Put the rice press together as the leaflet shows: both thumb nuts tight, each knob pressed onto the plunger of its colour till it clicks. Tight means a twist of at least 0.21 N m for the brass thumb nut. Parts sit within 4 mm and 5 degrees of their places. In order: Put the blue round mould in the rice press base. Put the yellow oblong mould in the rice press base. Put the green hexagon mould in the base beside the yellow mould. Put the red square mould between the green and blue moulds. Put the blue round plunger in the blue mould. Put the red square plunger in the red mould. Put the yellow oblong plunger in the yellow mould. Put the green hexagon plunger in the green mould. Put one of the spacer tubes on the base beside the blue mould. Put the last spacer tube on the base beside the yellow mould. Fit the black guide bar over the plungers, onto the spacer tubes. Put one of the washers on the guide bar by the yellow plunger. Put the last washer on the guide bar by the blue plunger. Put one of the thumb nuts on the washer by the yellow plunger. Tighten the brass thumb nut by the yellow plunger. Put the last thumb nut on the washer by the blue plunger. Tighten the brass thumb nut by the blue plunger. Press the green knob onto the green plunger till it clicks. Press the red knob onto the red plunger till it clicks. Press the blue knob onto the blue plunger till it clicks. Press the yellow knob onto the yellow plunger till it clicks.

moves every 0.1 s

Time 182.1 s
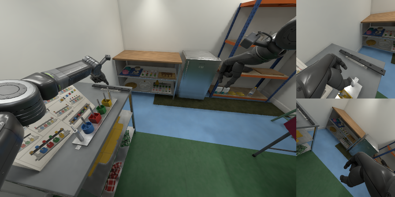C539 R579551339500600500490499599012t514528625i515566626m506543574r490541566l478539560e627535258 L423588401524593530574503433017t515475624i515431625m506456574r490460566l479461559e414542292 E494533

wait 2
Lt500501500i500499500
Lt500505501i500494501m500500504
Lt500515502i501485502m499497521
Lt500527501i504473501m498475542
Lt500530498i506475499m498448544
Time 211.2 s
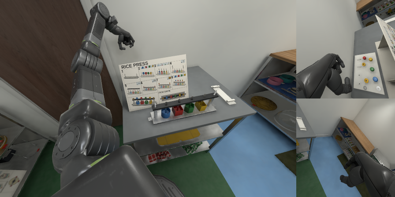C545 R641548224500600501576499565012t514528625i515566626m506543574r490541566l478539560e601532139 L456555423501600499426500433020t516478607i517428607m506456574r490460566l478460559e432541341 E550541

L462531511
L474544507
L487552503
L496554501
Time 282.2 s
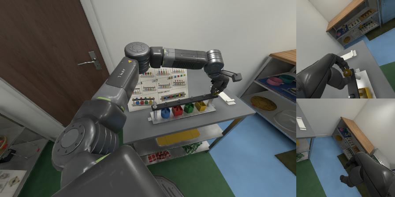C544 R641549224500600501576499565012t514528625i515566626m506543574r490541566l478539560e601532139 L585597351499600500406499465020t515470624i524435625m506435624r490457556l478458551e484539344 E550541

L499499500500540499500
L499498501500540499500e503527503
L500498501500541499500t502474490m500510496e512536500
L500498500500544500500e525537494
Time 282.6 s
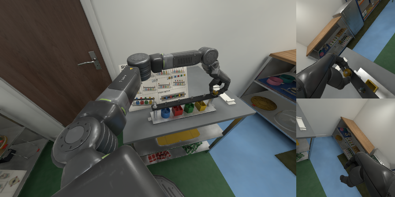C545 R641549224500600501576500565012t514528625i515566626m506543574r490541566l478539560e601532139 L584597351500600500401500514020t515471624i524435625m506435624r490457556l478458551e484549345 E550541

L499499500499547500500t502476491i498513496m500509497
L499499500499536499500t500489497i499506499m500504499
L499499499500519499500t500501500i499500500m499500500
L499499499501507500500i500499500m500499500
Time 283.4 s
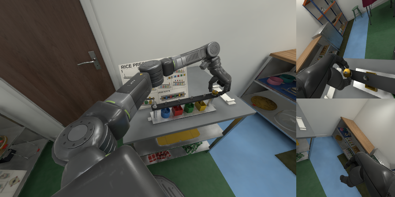C545 R640548224500600501576499565012t514528625i515566626m506543574r490541566l478539560e600532139 L584597351499600500421500561029t514475624i524430625m506431625r490457556l478458551e497555340 E550541

L499498500500468500500m500497500l500501503
L497499500500456499500i500499500r500502506l501502506
L497498500500455499500m500500501r500501503l500501503
L499498499500456499500l500500503
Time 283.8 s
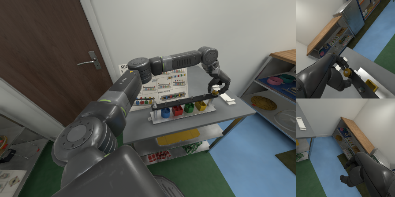C545 R640548224500600501576499565012t514528625i515566626m506543574r490541566l478539560e601532138 L584596351499600500400499506035t515478624i524429625m506429625r490459562l478461556e484554345 E550541

L500499499500457500500r500500502l500500502
L500500499500457500500
L499499499500454499500r500500502l501500502
L499498499500452499500r500500502
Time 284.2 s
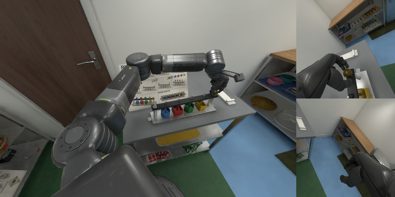C545 R641548224500600500576500565012t514528625i515566626m506543574r490541566l478539560e601532139 L584597351500600500417500445035t515478624i524429625m506429626r490459564l479461559e483549345 E550541

L499498500500449500500r500500502l501500501
L500499500500449500500e535493486
L500499500500448500500
L499499500500447500500
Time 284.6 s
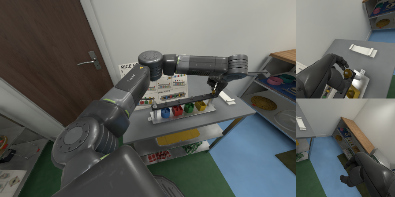C545 R640548224500600500576499565012t514528625i515566626m506543574r490541566l478539560e601532139 L584596351501600500475500403035t515478624i524429625m506429626r490460566l479461559e496546340 E550541

L499499500500447501500e545501473
L498500500500447501500
L498499500500450501500
L498500499499453501500
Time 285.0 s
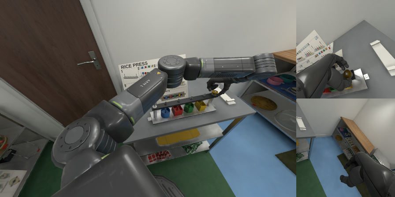C545 R640548224500600500576500565012t514528625i515566626m506543574r490541566l478539560e600532139 L584596352500600501547500411035t515478624i524429625m506429626r490459566l479461559e514548329 E550541

L498500498499462501500t500496500i500505500m501505500
L498501498499479500500
L498500499500492500500t500496500i500505500m500505500
L497500500500497500500t500497501
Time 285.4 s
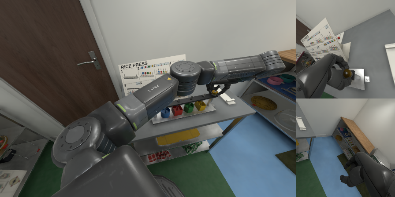C545 R640548224500600501576500565012t514528625i515566626m506543574r490541566l478539560e600532139 L584597351500600500569500428026t515475624i524434625m507433626r490460566l479461559e523549319 E550541

L498500500500498500500t501497500i499502500m500503499
L499499500500498500500t501485496i498508498m500508497r500500498l500500498
L499499500500506500500t502476492i498511496m499511495r500500497e496496504
L499499500500522500500t502483495i499509497m499508497r500500497l501500497
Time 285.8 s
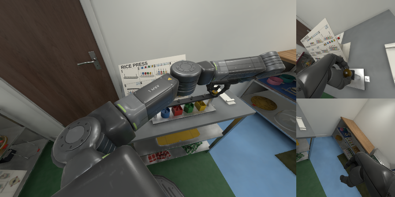C544 R640549224500600501576499565012t514528625i515566626m506543574r490541566l478539560e600532139 L584597351500600500566500425021t515471624i523435625m506436625r490460563l479461558e524549319 E550541

L498499501500535500500t501486497i499509498r500500497
L498499501500543499500t501489497i499508498r500500497l501500498
L498499500500548499500t501490498i499507499m501506499r500500497l500500498e460493533
L499499500500551500500t500492498i500505499m501503499r500500497l500500498
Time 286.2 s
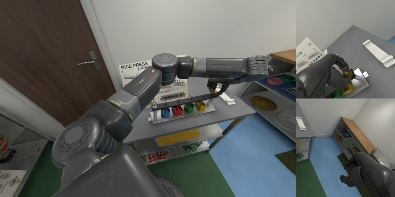C545 R640549224500600501576500565012t514528625i515566626m506543574r490541566l478539560e601532139 L584597351500600501508501400022t515473624i524435626m506437625r490460560l479460555e509547333 E550541

L499499500499550500500t500494498i500504499m500502499l500500498
L499499499499550500500t499496499i500503499m500502499r500499499l500499498e459500522
L498499499500550500500t500497499r500498500l500499499
L498499499500550500500m500502500r500499501l500499501
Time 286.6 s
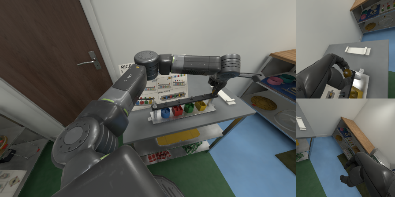C545 R640548224500600501576500565012t514528625i515566626m506543574r490541566l478539560e601532139 L584597351499600501439500421023t515473624i524435626m506436625r490458559l479460553e492546342 E550541

L498499499499550500500t500496499e470506511
L498499499499548499500t499494499i499505499m500504499l500500501
L498499500499546499500t499494499i499506499r499500499
L499499500499544499500t500494499m500505498r499499498l500500499
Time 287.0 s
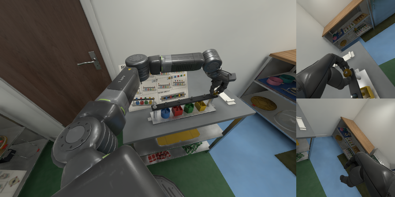C545 R641549224500600501576499565012t514528625i515566626m506543574r490541566l478539560e601532138 L584597351500600501405500470023t515472624i524434626m506435626r490459559l478459554e482550345 E550541

L499499500499542500500t500496499i499505498m500504498
L498499500499542500500t500498500i499504499m500503499r500499500
L498499500499544500500i499503499m500502499r500500502l501500501
L498499499499543500500i499504499m500503499r500501502
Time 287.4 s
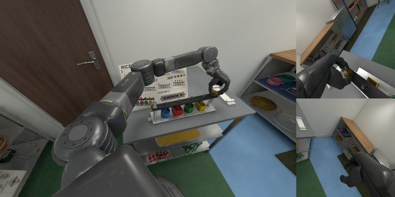C545 R640549224500600501576499565012t514528625i515566626m506543574r490541566l478539560e601532139 L584597351500600500407500537024t515473624i524434626m506435626r490458559l478459554e487556344 E550541

L498499499499528500500r500501502l501501502
Lt499499499i499504499m500502499
L498499499500502500500i500503500r500500502l500501502
hold
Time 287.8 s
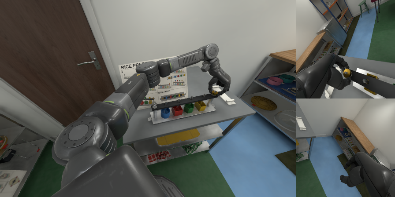C545 R640549224500600501576499565012t514528625i515566626m506543574r490541566l478539560e600532139 L584597351500600500415500553024t514473624i524434626m506435625r490459561l479460556e493557342 E550541

Lt500495499i499505499m500503499
Lt500498500i499502499m500502500
L498499500500501500500t501500500i500499500m500501500r500500499l500500499
L498499500500502500500t500501500m500499500
L498499500500503500500t500502500i500498500m500498500
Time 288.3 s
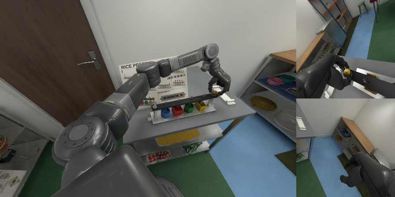C545 R640549224500600501576499565012t514528625i515566626m506543574r490541566l478539560e601532139 L584597351500600500416500555026t514474624i524433626m506434626r490459561l478461556e493557342 E550541

L498499500500492500500t500503500i500498500m500497500e494496504
L498499500500473500500t500504500i500497500m500497500
L498499500500459500500i500495500m500495500r500500501l501500501
L498498500500455500500r500500502l501500502
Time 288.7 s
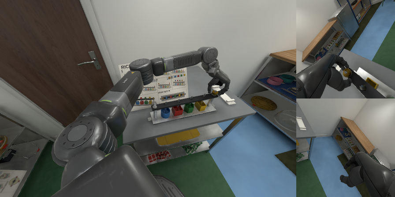C545 R640548224500600501576499565012t514528625i515566626m506543574r490541566l478539560e601532139 L584597351499600500401499517034t514478624i524428626m506429626r490459562l478461556e486555344 E550541

L499498499500456499500t501500500i500498499
L500499499500456499500t501500500r500500502l500500502
L500499499499455499500i500501500r500500502l500500502
L500498500500454500500
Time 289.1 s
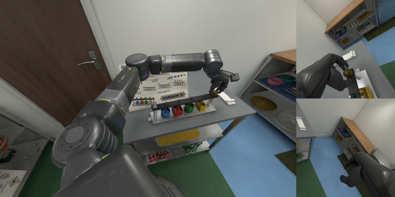C545 R641548224500600501576500565012t514528625i515566626m506543574r490541566l478539560e601532139 L584597351500600500411500455035t515478624i524428625m506428626r490459564l478461559e483550345 E550541

L499499500500451500500r500500501
L499499500500446500500r500501501
L500499500500443500500e543493482
L500498500500442500500r500501501
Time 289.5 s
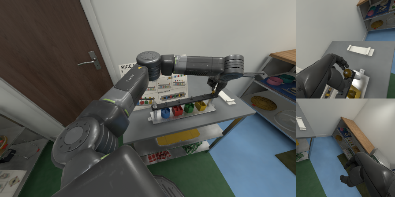C545 R641548224500600500576499565012t514528625i515566626m506543574r490541566l478539560e601532139 L584597351500600499458500409035t515478624i524428626m506428626r490460565l478461559e495547341 E550541

L499498500500443501500
L498500499500444501500e550501468
L498500499500446501500
L498499499500450501500i500502500m501502500
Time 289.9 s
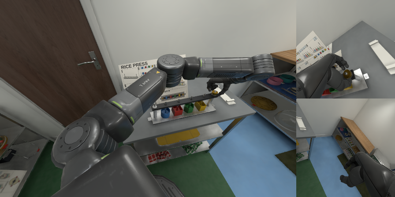C545 R640549224500600500576500565012t514528625i515566626m506543574r490541566l478539560e600532139 L584597352500600500544500410035t515478624i524429626m506428626r490460566l478461559e513547329 E550541

L498500498499463501500t500496501i500506500m501506500
L498500499500482500500
L497500500500494500500t500496500m500504499
L498499500500498500500t500495499i499503499m500504499
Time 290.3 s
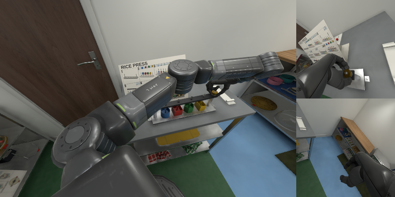C545 R640549224500600501576499565012t514528625i515566626m506543574r490541566l478539560e600532139 L584597351500600500565500424026t515475625i524434626m507434625r490460566l478461559e522549321 E550541

L498499500500498500500t500496500i500501500m500501500
Lt500497500i500502500m500501500
L499499500500511500500t500492498i500504499m499503499r500500499l501500499
L499499500500529500500t501490497i499505498m499504498r500500497l501500497
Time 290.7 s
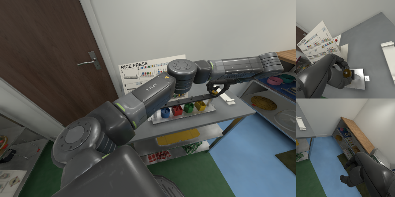C544 R640549224500600501576500565012t514528625i515566626m506543574r490541566l478539560e600532139 L584597351500600500558500418023t515473625i524435625m506435625r490460565l479461559e521549322 E550541

L498499501500542500500t500494498i499503499m500503499e464493533
L498499501500550500500t500496499r500500497l500500497
L498499500499554500500t500494498r500500497
L498499500499556500500t499491498i500503499l500500498e453497529
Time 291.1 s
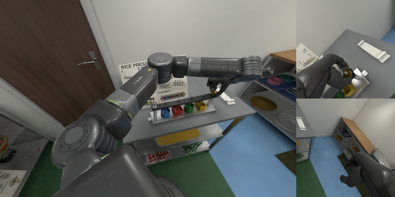C544 R640548224500600501576499565012t514528625i515566626m506543574r490541566l478539560e600532139 L584597351499600500500500400023t516474624i523436625m506435625r490460562l479461555e505547335 E550541

L498499500500556499500i500504499m500503499r500500497l501499498
L498499500500556499500t499490498i499505499m500504498l501499498
L498499500499555500500r500499497l500499498e463505515
L499498500499551500500t498492498
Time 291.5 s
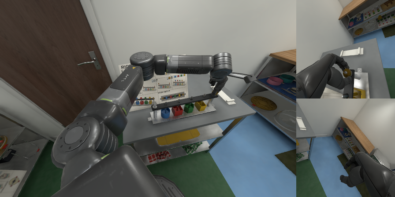C545 R641549224500600501576499565012t514528625i515566626m506543574r490541566l478539560e601532139 L584597351499600500422499437022t516472624i524435625m506435625r490460558l479459552e488548344 E550541

L499498500500548499500t498493499l500499498e479505507
L499499501500546499500t498494499i500505499m500504499r500499499l500499499
L498498501499544499500t499495499i500504499m500503499
L498498501499543499500t499497499i500502499m500502499r499498500l500500501
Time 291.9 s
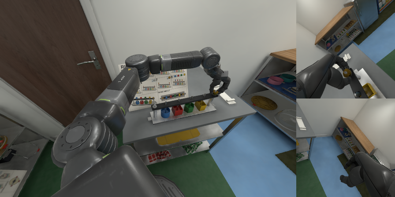C545 R640548224500600501576499565012t514528625i515566626m506543574r490541566l478539560e600532139 L584597351499600500400499498023t515472624i524435626m506434625r490459557l478458551e482551345 E550541

L499499501499544499500t499498499m500502499r499499501l500501502
L500498500500543500500t499499499r500500503l501501503e529518489
L499498500499531499500t499496499i499504499m500504499
L499499499499515499500t500491498i499506499m500505499r500500501l501500501
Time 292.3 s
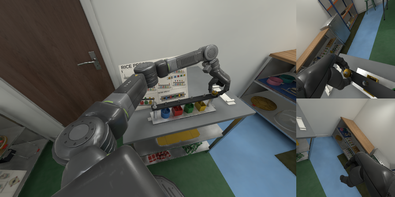C545 R641549224500600501576500565012t514528625i515566626m506543574r490541566l478539560e600532139 L584597351500600500412501547024t515473624i524435625m506435625r490458560l479459554e491558343 E550541

Lt500487497i499507498m500505498r500500498l500500499
Lt500489498i499506499r500499497l500500498
Lt500491498i499505499m500503499
Lt501494499i500503499m500502499r500500499
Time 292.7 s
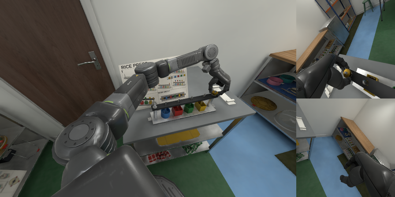C545 R640549224500600501576500565012t514528625i515566626m506543574r490541566l478539560e601532139 L584597351500600500412500548023t514473624i524435625m506435625r490458557l479459552e492558342 E550541

L498500500500501500500t500499500i500501500m500501500r500501501l500500501
L498500500500502500500t500501500i500499500m500499500
L498500500500502501500t500501500i500499500m500499500r500500501
L499499500500497500500t500502500i500498500m500498500
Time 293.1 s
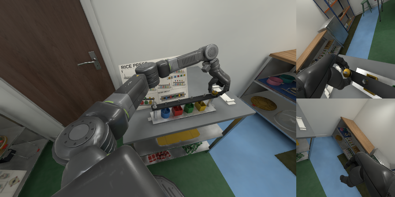C545 R641549224500600501576499565012t514528625i515566626m506543574r490541566l478539560e601532139 L584597351500600500413500549026t514474624i524434625m506434625r490458558l478459553e492558342 E550541

L499499500500480500500t500503500i500498500m500498500
L498499500500463500500t500504500i500497500m500496500
L498498500500456500500i500497500r500500501
L499498500500456499500t501501500i500497500m500497500r500500502l501501502
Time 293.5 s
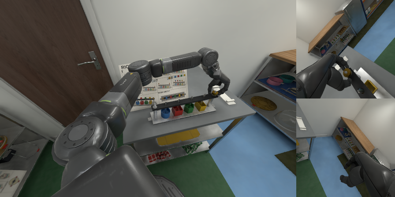C545 R641549224500600501576499565012t514528625i515566626m506543574r490541566l478539560e601532139 L584597351499600500400499501033t514478624i524430626m506430625r490458559l478459553e484556345 E550541

L499499499500457499500l501501504
L499499499500455499500r500500502l500501504
L500498500500453500500r500500502l500501504
L500498500500450500500l500500502
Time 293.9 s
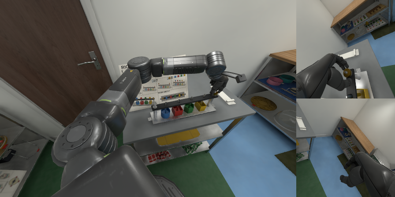C545 R641549224500600500576500565012t514528625i515566626m506543574r490541566l478539560e601532139 L584597351500600500420500440034t515478624i524429626m506429625r490458562l479461558e484553345 E550541

L500499500500446500500r500500502l500500502
L499499500500444500500
L499499500500442500500r499500502e547496478
L499499500500442501500
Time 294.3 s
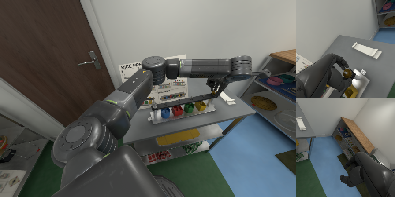C545 R641549224500600500576500565012t514528625i515566626m506543574r490541566l478539560e601532139 L584597352501600500488500401034t515478624i524429626m506429625r490458564l478461560e499551339 E550541

L499498499500443501500r500501501
L498499498500447501500r500501501
L498500499500452501500
L498500499499459501500t500497500i500503500m500502500r500501501
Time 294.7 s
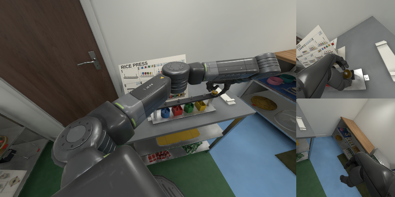C545 R640548224500600501576499565012t514528625i515566626m506543574r490541566l478539560e600532139 L584597352500600500558500419034t515478624i524429626m506429625r490459565l478461560e518552325 E550541

L497500499499474501500t500495500i500506500m500504500
L497500499500489500500t500495500m500504500
L498500500501497500500t500499500i500501500m500500501
L498499500500498500500t501491498i499505499m500504499r500500499l501500499
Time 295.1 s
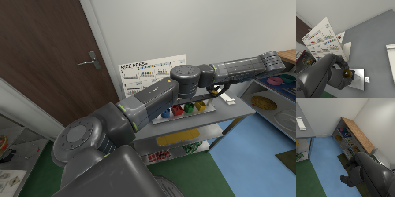C545 R640548224500600501576499565012t514528625i515566626m506543574r490541566l478539560e600532139 L584597351500600500571500430027t515474624i524434626m506432625r490460566l478461560e525552318 E550541

L498499500500498500500t501482495i499509497m499508497r500500497l501500497
L499499500500500500500t501482495
L499499500500514500500i499509497m500506498r500500497l501500497e488497514
L498499500500529500500t502485496i498508498m500505499r500500497l501499497
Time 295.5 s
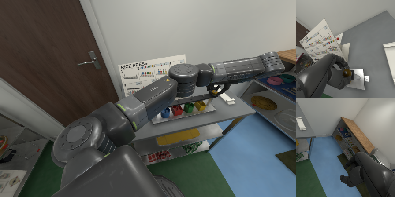C544 R640548224500600501576500565012t514528625i515566626m506543574r490541566l478539560e600532139 L584597351500600500562500422021t515471624i524435625m506435624r490460562l479461556e523552320 E550541

L497499501500538500500t502487496
L498499501499545500500t501486496r500500497l500500498
L498499501499550500500m501504498l500500498e459496532
L498499500500552499500t500487497i499507499m501503499r500499497l500500498
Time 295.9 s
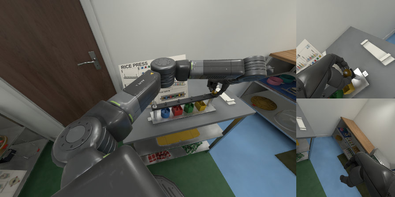C544 R640549224500600501576499565012t514528625i515566626m506543574r490541566l478539560e601532139 L584597351499600500502500400022t516472624i524435625m506435624r490460559l479460553e508551334 E550541

L498499500500551499500t499489497i499506498l500499498
L499499500499551500500t499490497i499505498m500502499
L499499500499552500500t499493498m500502499r500499499l500499499e462502517
L498499500500552500500t499492498i499505499l500499499
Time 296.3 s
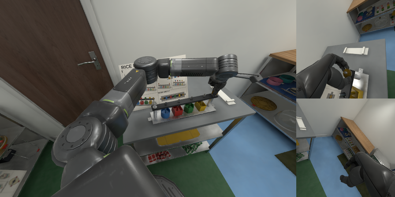C544 R641549224500600501576500565012t514528625i515566626m506543574r490541566l478539560e601532139 L584598351499600500434499425023t516472624i524434625m506434624r490459557l478459552e491552343 E550541

L498499500500552499500t500489498i499507499m500504499r500499499
L498499500499549499500t500485496i499510498m500506498r499498499
L499499500499546499500
L499499500500545499500t499489497i499508498m500505499
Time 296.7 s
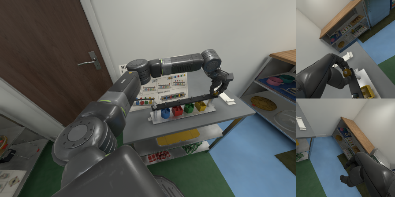C545 R641549224500600501576500565012t514528625i515566626m506543574r490541566l478539560e601532139 L584598351499600500401499484021t515471624i524435626m506434625r490457556l478458551e483555345 E550541

L499499500500545499500t499492498i499506498m500503499
L499499500499545500500t500495499i499505499m500502500
L499499501499546500500t500496499i499504499
L499499500500537499500t500497499i499503499m501501500r500500501l501500501
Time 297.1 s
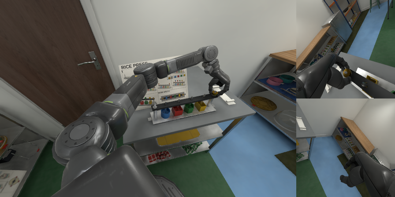C545 R641549224500600501576499565012t514528625i515566626m506543574r490541566l478539560e601532139 L584598351499600499411500546023t515472624i524434626m506434625r490457556l478458551e490559343 E550541

L499499499500519499500r500501502l501501502
Lt499497499r500501503
L498498500500501500500t500493498i499504499m500502499l500501502
Lt501489498i499505499m500504499r500499500l500499500
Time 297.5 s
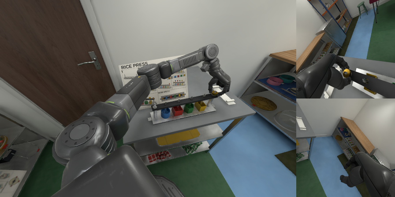C545 R641549224500600501576499565012t514528625i515566626m506543574r490541566l478539560e601532139 L584598351500600499416500555023t515472624i524435625m507433625r490458559l478460553e494559341 E550541

Lt501488497i499506499m500506498r500499498l500499499
Lt501487497i499507498l500499498
Lt501489497i499506498r500500498
Lt500495499i499503499m500503499r500500499
L499499500501501500500t500500499i500499500m499500500r500500501l500500501
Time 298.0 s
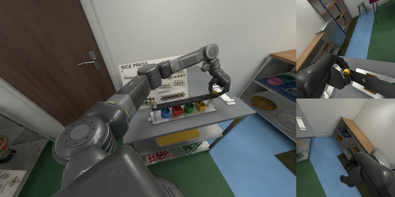C545 R641549224500600501576499565012t514528625i515566626m506543574r490541566l478539560e601532139 L584598351500600499416500555023t515472624i524435625m507434625r490457557l478458552e494559341 E550541

L499499500501502500500t500501500i500499500m500499500
L499499501500503500500t500501500i500498500m500498500
L498499501500492500500t500502500i500498500m500497500e491497504
L498499500500472500500t500502500i500497500m500497500
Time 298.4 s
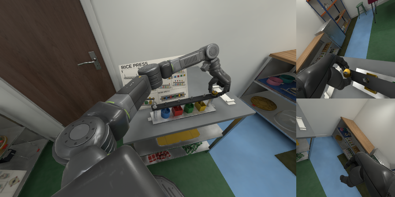C544 R641549224500600501576499565012t514528625i515566626m506543574r490541566l478539560e601532139 L585598351500600500417500556027t515474624i524433625m506432625r490457558l478458553e494559341 E550541

L498499500500458500500t500504500i500495500m500497500r500501503l501501502
L498498499500455499500r500502504l500501503
L499498499500456499500r500500504l501502505
L499499499500455499500r500499503
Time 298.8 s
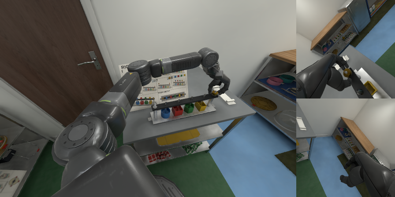C545 R641548224500600501576499565012t514528625i515566626m506543574r490541566l478539560e601532139 L584597351499600501400499495035t515478624i524428625m506428625r490459562l478460556e483556345 E550541

L500500499500453499500r500500502l501501503
L500499500500452500500r500500502
L500499500499448500500
L499498500500445500500r500501501l500500501
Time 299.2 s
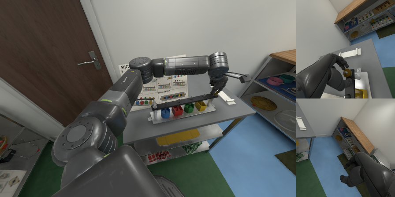C545 R641549224500600500576500565012t514528625i515566626m506543574r490541566l478539560e601532139 L584597351500600499427499431035t515478624i524428625m506428625r490458564l479461559e487553344 E550541

L499499500500443500500r500501501e541493483
L499499500500442500500
L499498500500442501500r500501501
L498499499500443501500
